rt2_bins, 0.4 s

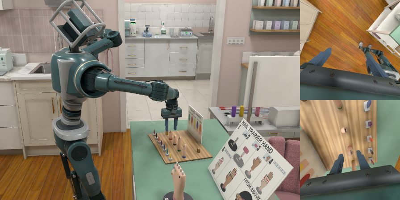R 486 -241 80, 0 1 -100, -97 23 0, 40. L 294 494 376, 0 0 -100, 0 -100 0, 110. Base. Camera -385 -1530 801, 46 82 -33, 87 -49 1

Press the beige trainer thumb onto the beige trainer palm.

0 128 128 101 128 128 128 161 128 128 128 128 128 128 0 128 128 128
